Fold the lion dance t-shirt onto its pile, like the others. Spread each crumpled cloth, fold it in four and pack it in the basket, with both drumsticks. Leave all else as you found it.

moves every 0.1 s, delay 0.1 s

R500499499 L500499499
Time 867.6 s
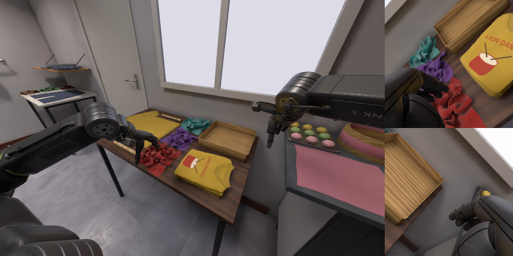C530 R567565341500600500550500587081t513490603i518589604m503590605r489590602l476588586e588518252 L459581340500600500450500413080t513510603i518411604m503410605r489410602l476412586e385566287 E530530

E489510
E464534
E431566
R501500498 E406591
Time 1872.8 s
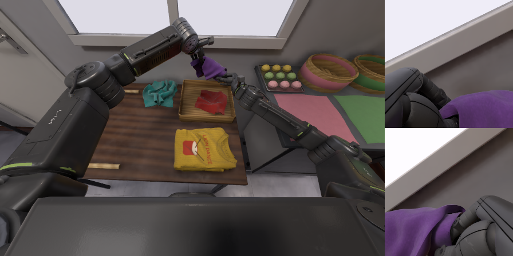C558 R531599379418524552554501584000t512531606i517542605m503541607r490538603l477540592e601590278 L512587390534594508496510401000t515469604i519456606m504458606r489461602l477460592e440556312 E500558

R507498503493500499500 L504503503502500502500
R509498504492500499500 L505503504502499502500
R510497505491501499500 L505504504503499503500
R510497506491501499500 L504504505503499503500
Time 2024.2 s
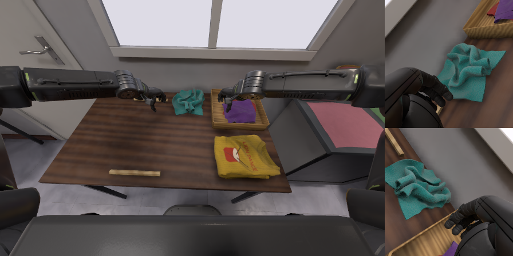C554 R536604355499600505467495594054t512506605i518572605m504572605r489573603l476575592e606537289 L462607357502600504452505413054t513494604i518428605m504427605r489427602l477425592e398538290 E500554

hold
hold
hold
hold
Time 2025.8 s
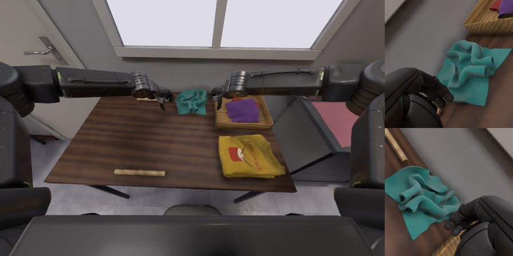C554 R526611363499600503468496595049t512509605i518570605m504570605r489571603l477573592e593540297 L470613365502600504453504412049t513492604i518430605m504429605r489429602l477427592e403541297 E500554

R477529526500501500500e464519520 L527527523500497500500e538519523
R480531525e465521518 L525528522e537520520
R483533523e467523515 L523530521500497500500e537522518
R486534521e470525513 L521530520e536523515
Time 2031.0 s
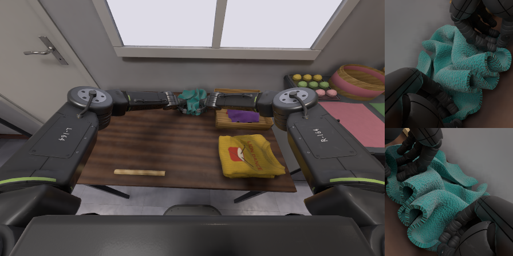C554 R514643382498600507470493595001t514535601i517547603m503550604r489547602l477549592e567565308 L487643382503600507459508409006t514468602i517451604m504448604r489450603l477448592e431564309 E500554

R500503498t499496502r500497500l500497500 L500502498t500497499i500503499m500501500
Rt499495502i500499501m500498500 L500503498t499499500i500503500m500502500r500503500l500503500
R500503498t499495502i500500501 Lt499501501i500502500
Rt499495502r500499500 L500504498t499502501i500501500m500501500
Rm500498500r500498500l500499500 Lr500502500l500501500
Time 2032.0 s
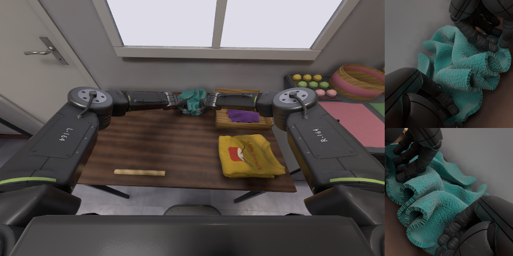C554 R514643382498600507470493595004t514531603i517546604m503549605r489542602l477544592e567565308 L487643382503600508459509409008t513471604i517452605m503449605r489454603l477453592e431565309 E500554

Lm500501500r500502499
Ll500501500
hold
Rl500499500
Rt500499500i500499500m501498500 L500504498t500497499i500502499m500502500
R500503498t500506498i500496499m501496499 L500503498t501491497i500505498m500504499
R500502498t501513495i500492497m501494498 Lt501484494i500509497m500505498
Rt501515494i500491496m500493497 Lt502482493i500510496m500505498
Rm500494498r500499500
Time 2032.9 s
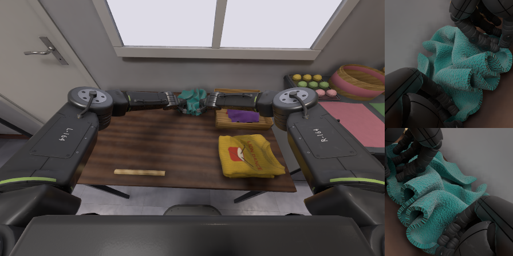C554 R514643382498600507470493595001t514532602i517544604m504547605r489542602l477543592e567565308 L487643382503600508459509409005t513470603i517453605m503451604r489456602l477454592e431565309 E500554

Rt501513495i499492497 Ll500501500
Rt501513495m500494498r500499500l500499500 Lt501483493i499510496m500505498r501501500
Rr500499500 Lr501502500
Rt501513495i499493497m501493498r500498500l500498500
Ri499492497
Lr500501500l500501500
Rt501514494i499491496m500493497r500499500l500499500
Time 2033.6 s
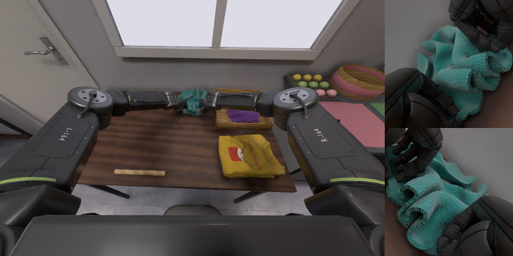C554 R514643382498600507470493595000t514536602i517542604m504546605r489540603l477541592e568565308 L487643382503600508459508409004t513469603i517453605m503452604r490457602l477455592e431565309 E500554

Ri499491496
Rm500493497r500499500
Rl500499499
R501501498 L498501498
R503497497i500490496m501493497 L497497496
R504493495 L494492495t502483493
R506487494 L492486493500499500500m501505499
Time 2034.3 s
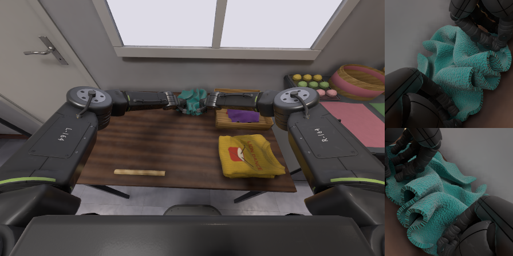C554 R515642381498600507470493595000t513536602i517542605m502545606r489539603l477540591e568565308 L486643381503600508459508409004t513469603i517453605m503452604r490457603l477456592e431564309 E500554

R506481492m501492497 L491481492
R506477491t502514494 L491477491i500511496
R506476491 L491476491t502482493m500505498
R505477492t502514494i498489496 L492476492r500502500
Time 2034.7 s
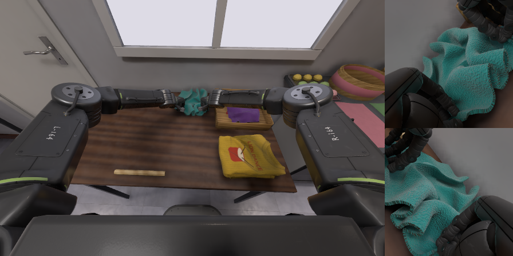C554 R516637379498600507470493595000t513537602i518542605m503544606r489539603l477540591e572561307 L484638379503600508460509409003t513469603i517454605m504452605r490457603l477456592e426561308 E500554

R505478492499500500500 L493478492m500506498
R504481493 L494480493i499511496l500501500
R503484494t502514494i501487495m501493497e505487499 L495483494i499512496e493488498
Lt501481492r500502499e497490499
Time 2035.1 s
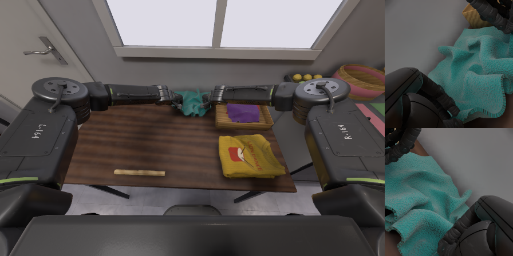C554 R518631377498600506470493595000t513537602i514543605m503543606r489538603l477540591e576557306 L482631377503600508460508409003t514469604i517454605m503453605r489458603l477457592e421557307 E500554

R501494497 Lm501506497l500501500
Rt503516493i502487495m501494497 Lm501507497
L500499498
hold
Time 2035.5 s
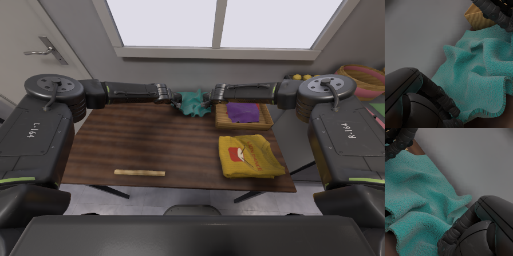C554 R518630377498600506470494595000t512537603i518541605m503541605r489538603l477540591e577555306 L481629377503600508459508409003t514469604i517454606m504453605r489458602l477458592e420554306 E500554

Rt503516493m501495497 Li499512495
Rm501496498
Li500512495
Ri496492496m500497498r500503500l500502501 Lt502480492
Rt503513494m500497498r500504500l500504500
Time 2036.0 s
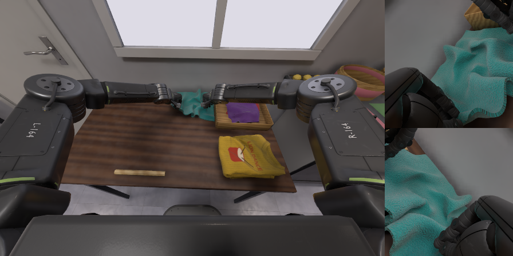C554 R518629377498600506470494595000t512539602i520540605m504539605r489538603l477540591e577555306 L481629377503600508459508409002t513469604i516454605m504453605r489459602l477458592e420554306 E500554

Rt503513494
Rt504515493i500489495l500502500 Lr500502500l499501500
R500500499t503508496i502492497m500502500r500505501l499505501
R500502500t502489501i503506501m499516502r500516501l497513502 Ll500501500
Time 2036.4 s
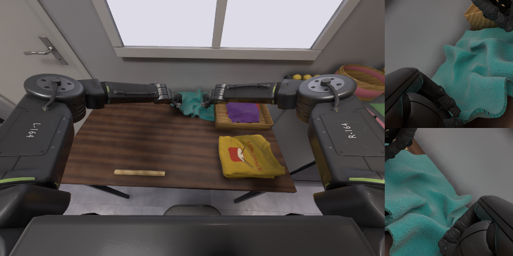C554 R518629377498600506470494595000t511539602i514544606m503540605r489542602l477543591e577555306 L481629377503600508459508409002t514469604i518455606m504453605r489459602l477458592e420554306 E500554

R500504500499500500500t501470502i502523501m499526502r500525500l498523501
R500506501498500499500t501467502i502527501m499525501r500524499l501523500
R499508501i501519500m501514499
R499508501497500499500i501511499m501509499l502509498
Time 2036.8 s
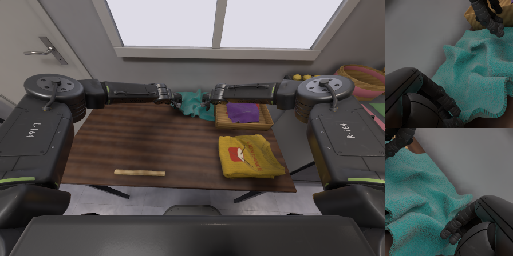C554 R518631377498600505470495595034t512516604i517562607m502563607r489565603l475565593e576555306 L481629377503600508459508409002t514469604i518455606m504453605r489460603l477459592e420554306 E500554

R499509501l501504499
R500508501497500499500t500499500i500503499
R500507501i500500499
R500506500498500499500t500501501
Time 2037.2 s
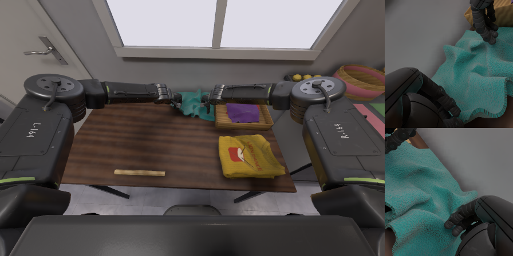C554 R518633378499600502470497595053t512506604i518572606m503571606r489572602l477573592e574557307 L481629377503600508459508409002t514469604i518455606m504453605r489460603l477459592e420554306 E500554

R500504500t501501501
R500503499
hold
hold
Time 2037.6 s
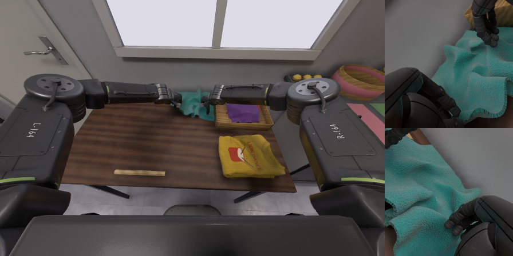C554 R518635378500600500470500595053t513507605i518572605m503572606r489572602l477574592e573558307 L481629377503600508459508409002t514469604i518455606m504453605r489460603l477459592e420554306 E500554

hold
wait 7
R500502499
R501506499
R501511498
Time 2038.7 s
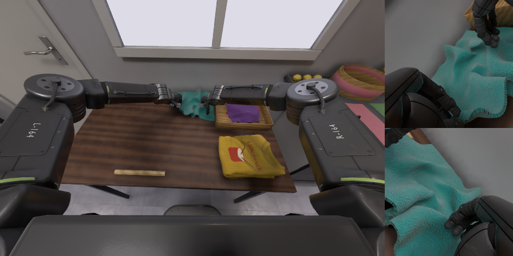C554 R518636378500600500470500595053t513507605i518572605m503572606r489572602l477574592e573558307 L481629377503600508459508409002t514469604i518455606m504453605r489460603l477459592e420554306 E500554

R501513498
R500514498
R500512498
R500509499
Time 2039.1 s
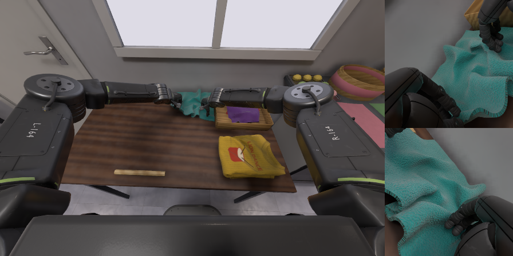C554 R518639378500600500470500595053t513507605i518572605m503572606r489572602l477574592e572561307 L481629377503600508459508409002t514469604i518455606m504453605r489460603l477459592e420554306 E500554

R500504499500500500500
hold
Rr501500500
hold
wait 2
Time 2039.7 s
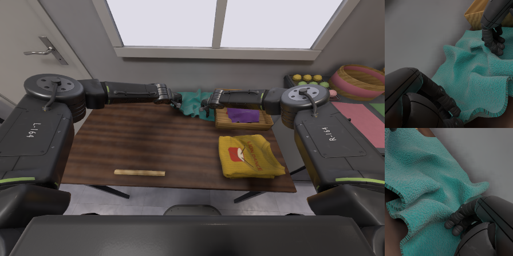C554 R518642378500600500470500595053t513507605i518572605m503572606r490572602l477574592e571562307 L481629377503600508459508409002t514469604i518455606m504453605r489460603l477459592e420554306 E500554

hold
R500501498
hold
R500502499r500501500
hold
R500502499
Rr499500500
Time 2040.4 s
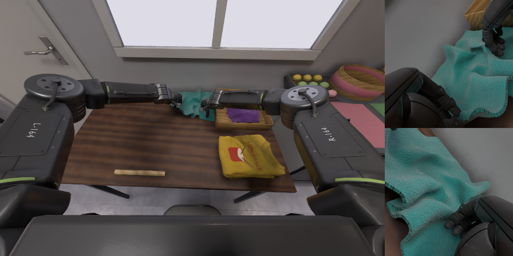C554 R518642378500600500470500595053t513507605i518572605m503572606r490573602l477574592e571563307 L481629377503600508459508409002t514469604i518455606m504453605r489460603l477459592e420554306 E500554

Rr499499500
R501501498r500499500
hold
hold
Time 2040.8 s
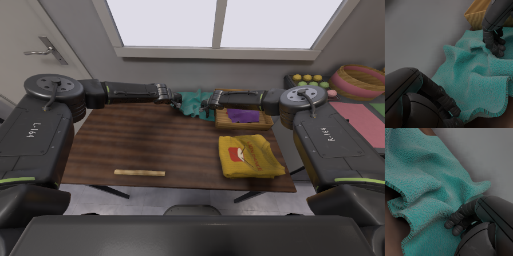C554 R518643378500600500470500595053t513507605i518572605m503572606r489572602l477574592e571563307 L481629377503600508459508409002t514469604i518455606m504453605r489460603l477459592e420554306 E500554

hold
R500501499t500502500i500497500m500497500r500497500l500498500
Rt500508500i500492500m500491500r500492500l500492500
R500502499501500501500t500511500i500488500m500488500r500488500l500489500
Rt500511500i500488500m500487500r500488500l500489500
Rt500510500i500494500m500494500r500495500l500495500
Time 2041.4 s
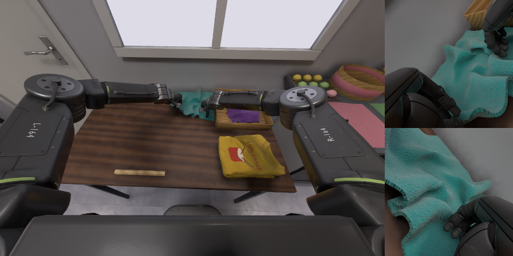C554 R518643378500600500470500595040t513512605i518565606m503565606r490565602l477566592e571563307 L481629377503600508459508409002t514469604i518455606m504453605r489460603l477459592e420554306 E500554

Rt500504500i500494500m500495500r500495500l500496500
R500502498t500505500l500497500
Rt500505499i500497499m501497499r500495500l500495500
Rt501518496i499492498m501494498r500494500l500493500
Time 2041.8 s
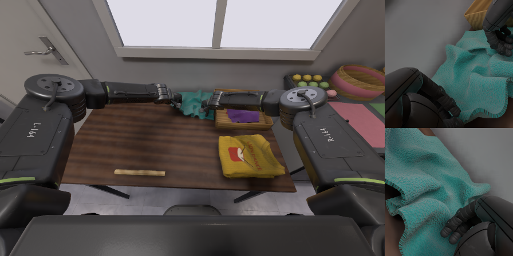C554 R518643378499600501470499595028t513518605i518558606m503558606r490558602l477560592e571563307 L481629377503600508459508409002t514469604i518455606m504453605r489460603l477459592e420554307 E500554

Rt502526491i499487496m501491497
R500502499t502520493i500490497m500493498r500496500
Rt501506498i500496499r500497500l500497500
Rt500499501i500498500m500499500r500497500l500497500
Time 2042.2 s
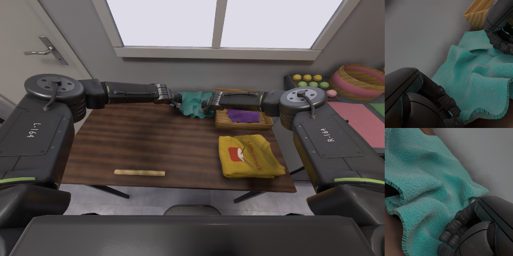C554 R518643378499600501470499595003t513535601i517549603m504552604r490551602l477553592e571564307 L481630377503600508459508409002t514469604i518455606m504453605r489460603l477459592e420554306 E500554

R500501498t500497502i500499501m500499501
R500502499t500496502i500500501r500498500l500498500
Rt499495502r500498500l500498500
Rr500497500l500498500
Rt499495502l500498500
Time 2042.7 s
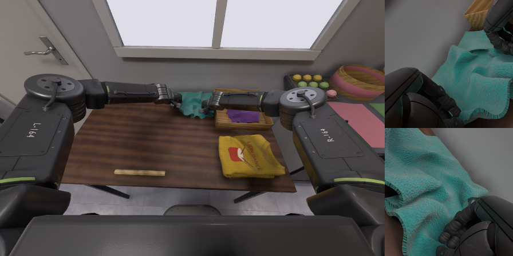C554 R518643378499600501470499595004t513533602i517549605m504550604r490547603l477549592e571564307 L481629377503600508459508409002t514469604i518455606m504453605r489460603l477459592e420554307 E500554

R501503498
Rt499495502i500502501
Rm500500501
Rl500499500
Ri500501500r500499500
Rm500499500
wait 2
R500503498t500501500i500498500m500498500
R500502498t501508498i500495499m500496499
Rt502514494i500491497m500494498
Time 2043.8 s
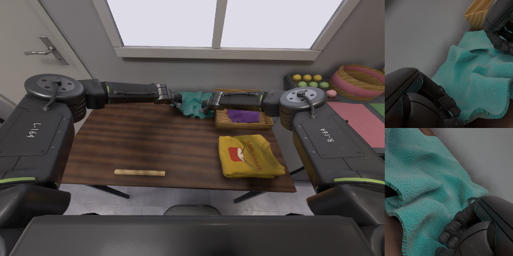C554 R518643379499600501470499595005t513531603i517549605m504549605r490544603l477546592e571564307 L481629377503600508459508409002t514469604i518455606m504453605r489460603l477459592e420554307 E500554

Rt502516493i500490496m500494498r500499500l500499500
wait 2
Rt501514494m500496498r500499500l500499500
hold
Ri499490497
Rm501496499
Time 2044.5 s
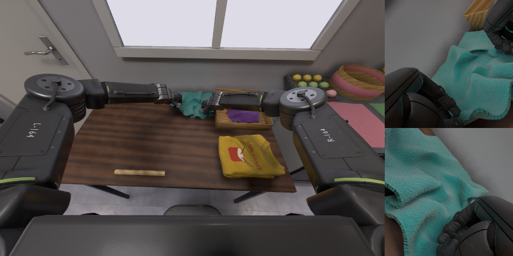C554 R518643378499600501470499595000t514534602i518547605m503546604r490543603l477544592e571564307 L481629377503600508459508409002t514469604i518455606m504453605r489460603l477459592e420554307 E500554

Rt501515494l500499500
Rm501495499r500499500
Ri498490496m500495498r500498500l500499500
Rt501516493l500499500
Ri499489496
hold
R501502499
R501501499m501495498l500499500
R501499498
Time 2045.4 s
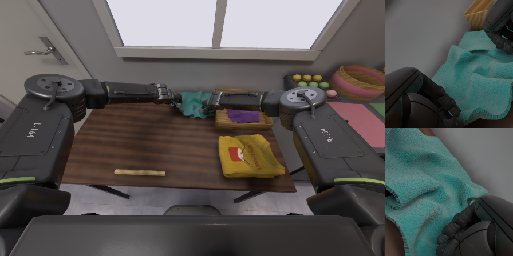C554 R518643378499600501470499595000t514535603i518546605m503545604r490541603l477543592e571564307 L481629377503600508459508409002t514469604i518455606m504453605r489460603l477459592e420554307 E500554

R500496498500500499500
R500492498
R500489498
R500486497r500499500
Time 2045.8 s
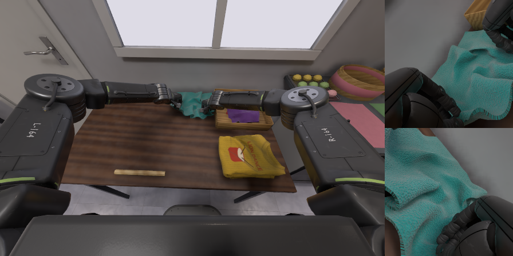C554 R518642378500600501470499595000t514535603i518546605m504545605r490541603l476542592e572563307 L481629377503600508459508409002t514469604i518455606m504453605r489460603l477459592e420554306 E500554

R500486497501500500500m500494498
R500487497
R500489498
Rt501517493i498489495
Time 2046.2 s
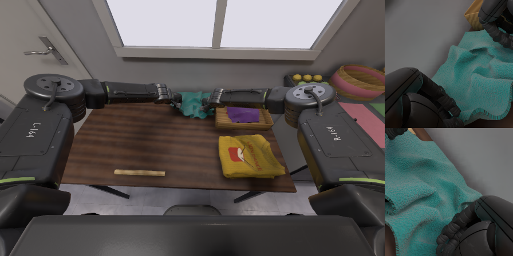C554 R518638378500600502470498595000t514535603i518545605m504545605r490540603l476542592e573561307 L481629377503600508459508409002t514469604i518455606m504453605r489460603l477459592e420554306 E500554

hold
hold
Rl500499500
Rm500493497
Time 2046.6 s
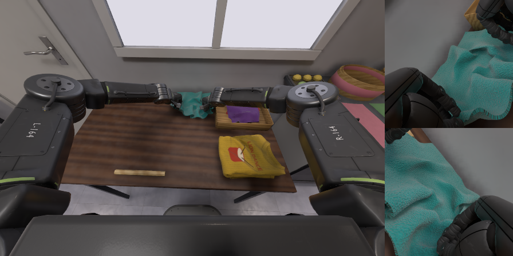C554 R518637378500600502470498595000t514537603i517542604m504546606r490540603l476542592e574560307 L481629377503600508459508409002t514469604i518455606m504453605r489460603l477459592e420554306 E500554

Ri500492497
Rr500499500
R500498498 L500498498
R500493498 L499495498
R501488497501500500500t501516493 L497490497
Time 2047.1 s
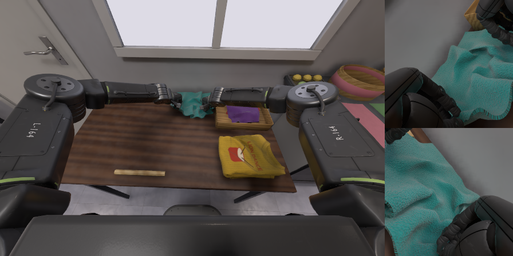C554 R518637378500600502470498595000t514537603i518543605m503545606r490540603l476541592e574560307 L481629377503600508459508409002t514469604i518455606m504453605r489460603l477459592e420554306 E500554

R501482496 L496486496
R501478495i499490496 L495483495
R501475495501500501500l500499500 L494480495
R501473494501500501500m501492497r500499499e509483498 L493478495500501500500
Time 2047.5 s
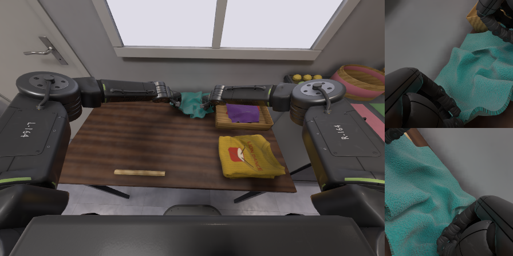C554 R518634377500600502470498595000t514537603i518543605m503546606r490539603l476541592e576557306 L480627376503600508459508409002t514469604i518455606m504453605r489460603l477459592e418552306 E500554

R501470494502500501500 L493476495
R502469493m501492496 L493475494e491484495
R502467493 L493472494e492481495
R502466493501500501500 L493472494
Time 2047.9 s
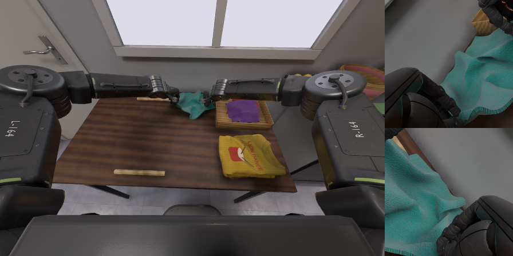C554 R519624376499600504470496595000t513537603i517543605m503545606r490538602l476540592e579551305 L478619375503600508459508409002t514469604i518455606m504453605r489460603l477459592e414547304 E500554

R503466493502500501500 L493472494
R503465494 L493472493
R503466493 L494472493
R503467493501500500500 L494473493
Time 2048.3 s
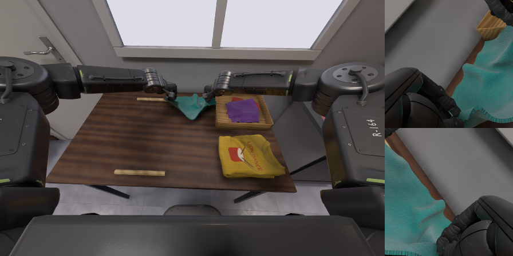C554 R519614374498600506470494595000t513537603i517543605m503545606r490538602l476540592e582546303 L476611374503600508459508409002t514469604i518455606m504453605r489460603l477459592e411542302 E500554

R503468493 L495473494
R503470494501500500500 L495475494
R503472494e505485495 L495476495
R503475495501500500500e504485495 L496479495
